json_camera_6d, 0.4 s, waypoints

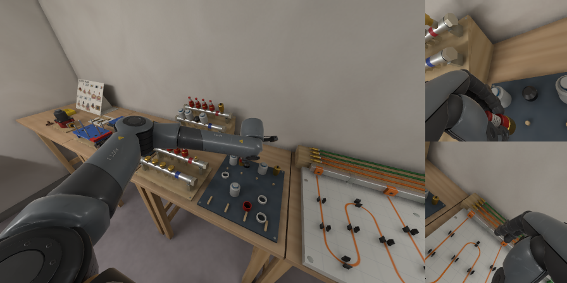R 469 83 184, 0 82 58, 37 -53 76, 96, tips 17 -13 122, 29 106 123, 6 107 125, -18 107 121. L 140 78 665, 2 87 50, 12 50 -86, 15, tips 17 -31 124, 25 -63 124, 6 -62 125, -13 -42 57. Base. Head 22 36. Camera 578, 0 -81 -58
{"right": {"position": [0.469, 0.083, 0.184], "rotation": [-0.927, -0.217, 0.305, 0.375, -0.534, 0.758], "gripper": 0.096, "thumb": [0.017, -0.013, 0.122], "index": [0.029, 0.106, 0.123], "middle": [0.006, 0.107, 0.125], "ring": [-0.018, 0.107, 0.121]}, "left": {"position": [0.140, 0.078, 0.665], "rotation": [0.992, -0.075, 0.097, 0.121, 0.496, -0.860], "gripper": 0.015, "thumb": [0.017, -0.031, 0.124], "index": [0.025, -0.063, 0.124], "middle": [0.006, -0.062, 0.125], "ring": [-0.013, -0.042, 0.057]}, "base": [0.000, 0.000, 0.000], "head": [0.384, 0.621]}

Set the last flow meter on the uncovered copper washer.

{"right": {"position": [0.469, 0.083, 0.184], "rotation": [-0.927, -0.216, 0.306, 0.375, -0.534, 0.757], "gripper": 0.096, "thumb": [0.017, -0.013, 0.122], "index": [0.029, 0.106, 0.124], "middle": [0.006, 0.107, 0.125], "ring": [-0.018, 0.107, 0.121]}, "left": {"position": [0.008, 0.016, 0.675], "rotation": [0.958, -0.165, 0.234, 0.285, 0.467, -0.837], "gripper": 0.000, "thumb": [0.019, -0.049, 0.118], "index": [0.024, -0.055, 0.122], "middle": [0.006, -0.051, 0.121], "ring": [-0.013, -0.042, 0.057]}, "base": [0.000, 0.000, 0.000], "head": [0.384, 0.621]}
